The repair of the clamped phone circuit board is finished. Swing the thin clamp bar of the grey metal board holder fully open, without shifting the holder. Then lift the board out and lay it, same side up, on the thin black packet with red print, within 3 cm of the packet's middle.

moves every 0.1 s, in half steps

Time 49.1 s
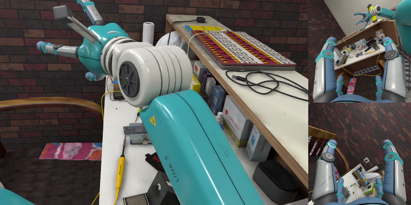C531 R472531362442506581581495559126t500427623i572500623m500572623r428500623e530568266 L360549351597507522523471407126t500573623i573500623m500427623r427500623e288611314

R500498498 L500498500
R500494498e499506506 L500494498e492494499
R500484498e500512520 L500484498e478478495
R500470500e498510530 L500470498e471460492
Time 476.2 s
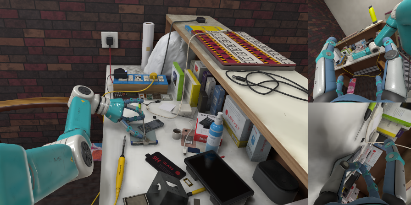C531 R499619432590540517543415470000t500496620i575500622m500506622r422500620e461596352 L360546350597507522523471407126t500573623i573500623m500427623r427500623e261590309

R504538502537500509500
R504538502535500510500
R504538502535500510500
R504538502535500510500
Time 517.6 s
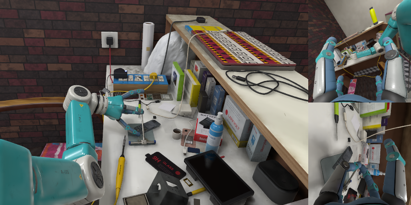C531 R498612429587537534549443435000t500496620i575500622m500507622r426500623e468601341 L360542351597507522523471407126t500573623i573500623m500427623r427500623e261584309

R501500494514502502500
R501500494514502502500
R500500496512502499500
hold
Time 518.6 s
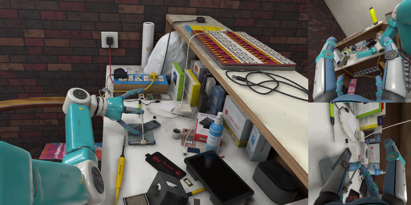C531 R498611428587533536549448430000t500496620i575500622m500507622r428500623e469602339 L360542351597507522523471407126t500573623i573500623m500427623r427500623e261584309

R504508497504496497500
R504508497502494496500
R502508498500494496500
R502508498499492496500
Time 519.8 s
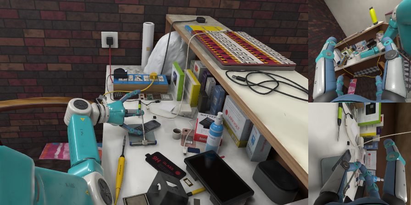C531 R498613428583527549554440441000t500496620i575500622m500507622r432500625e474605333 L360542351597507522523471407126t500573623i573500623m500427623r427500623e261584309

R502506498502494496500e515502490
R502506498502494496500
R502506498502492496500
hold
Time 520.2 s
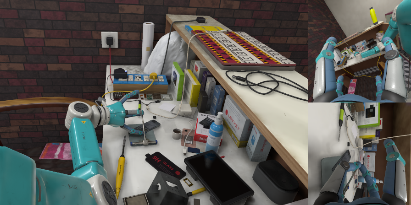C531 R498613428581524553555439443000t500496620i575500622m500507622r433500625e476605332 L360542351597507522523471407126t500573623i573500623m500427623r427500623e261584309

hold
R504506499502496498500
R506508497502492498500
R508508497502492498500
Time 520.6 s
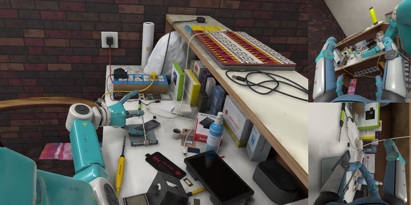C531 R498613428580523556556438445000t500496621i575500622m500507622r433500625e478606330 L360542351597507522523471407126t500573623i573500623m500427623r427500623e261584309

R508508499502492498500
R506508499500492500500
R506508499500492500500
R506508497500492498500
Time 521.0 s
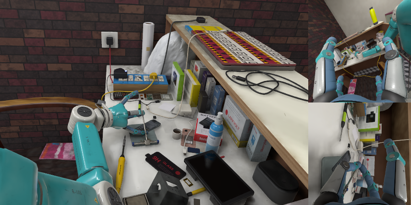C531 R498613429577523560559437449000t500496621i575500622m500507622r434500625e480606328 L360542351597507522523471407126t500573623i573500623m500427623r427500623e261584309

R506508497500492498500
R506506497502494498500
R506506499502494498500
R504506499500492498500
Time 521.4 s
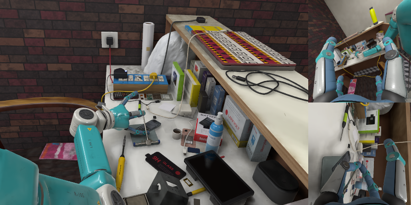C531 R499613429574522563560435452000t500496621i575500622m500507622r434500625e482607327 L360542351597507522523470407126t500573623i573500623m500427623r427500623e261584309

R504506499500492498500
R506506499502492498500
R506506499502492500500
hold
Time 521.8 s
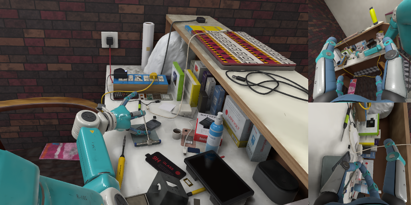C531 R499613429571522567561434456000t500496621i575500622m500507622r434500625e484607325 L360542351597507522523471407126t500573623i573500623m500427623r427500623e261584309

R504506499502498500500
hold
hold
R502504498
R502502498500498500500
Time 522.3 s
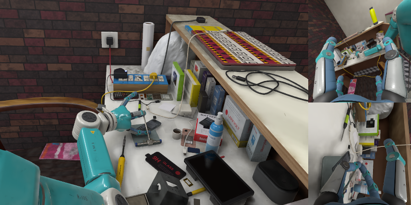C531 R499614429571521567561434456000t500496621i575500622m500507622r434500625e485607324 L360542351597507522523471407126t500573623i573500623m500427623r427500623e261584309

R502502498496498500500
R502502498496498500500
R502500498496500500500
R502500500494500499500
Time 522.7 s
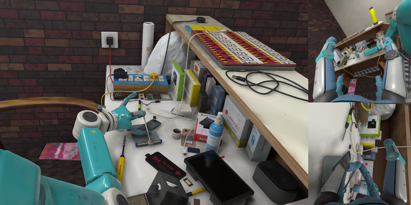C531 R499614429571523567561432459000t500496621i575500622m500507622r435500626e485606324 L360542352597507522523470407126t500573623i573500623m500427623r427500623e261584309

R502500500494498499500
R502500500494498499500
R500500500496498500500
R500500500496498500500
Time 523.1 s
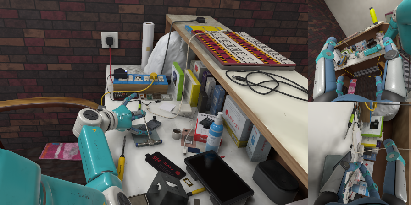C531 R500614429570525567561429463000t500496621i575500622m500507622r435500626e486606325 L360542352597507522523470407126t500573623i573500623m500427623r427500623e261584309

R500500500494498499500
R500500500494498499500
R500500500496498500500
R500500500496498501500
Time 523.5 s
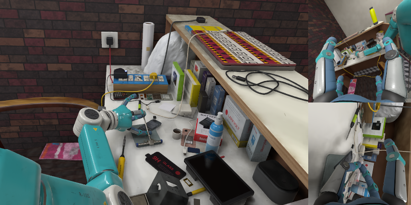C531 R499615429569528566560427467000t500496621i575500622m500507622r435500626e486606325 L360542352597507522523470407126t500573623i573500623m500427623r427500623e261584309

R500500500494498501500
R500500500494498499500
R500502500494498499500
R500500500494498499500
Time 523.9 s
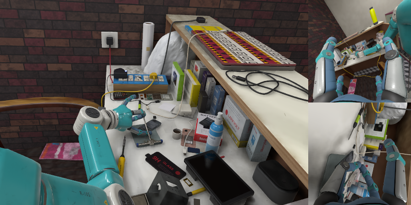C531 R499616429569531566560425472000t500496621i575500622m500507622r435500626e486605326 L360542352597507522523470407126t500573623i573500623m500427623r427500623e261584309

R502500500
R502498500
hold
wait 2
R500498500502502502500
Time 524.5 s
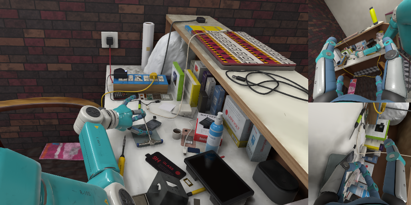C531 R499616430568532566560424474000t500496621i575500622m500507622r435500626e486605326 L360542352597507522523470407126t500573623i573500623m500427623r427500623e261584309

R500498502502504502500
R498498502500506500500
R498498504500508500500
R498498504502508502500
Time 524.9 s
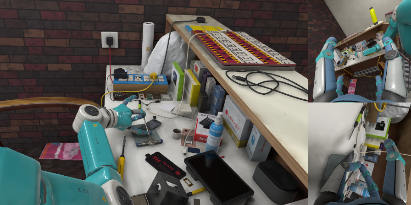C531 R499616430571532562558424472000t500496621i575500622m500507622r435500626e484605328 L360542352597507522523470407126t500573623i573500623m500427623r427500623e261584309

R498496504502510502500
R498496504502512502500
R498498504502512502500
R498498504502510500500
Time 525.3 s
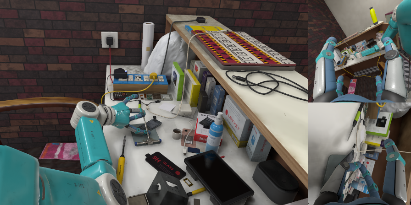C531 R499616431576532557557424467000t500496621i575500622m500507622r434500625e481604332 L360542352597507522523470407126t500573623i573500623m500427623r427500623e261584309

R500498504502510500500e490492517
R498498504502510502500
R498498504502508502500
R498498502502506502500
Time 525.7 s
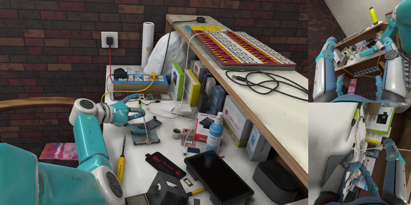C531 R499616432579532552554424463000t500496621i575500622m500507622r434500625e478602335 L360542352597507522523470407126t500573623i573500623m500427623r427500623e261584309

R500498502502506502500
hold
hold
hold
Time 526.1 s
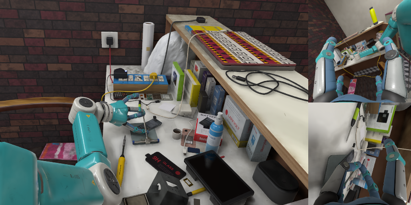C531 R499616432581532550554424462000t500496621i575500622m500507622r434500625e477602336 L360542352597507522523470407126t500573623i573500623m500427623r427500623e261584309

R502500498
R502502498
R504504499
R504508499504500502500
R504512500
R504516500503498504500
R506522501505498507500
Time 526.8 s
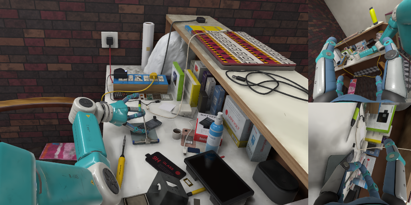C531 R499616432581532550553424462000t500496621i575500622m500507622r434500625e477602337 L360542351597507522523471407126t500573623i573500623m500427623r427500623e261584309

R506526501
hold
hold
hold
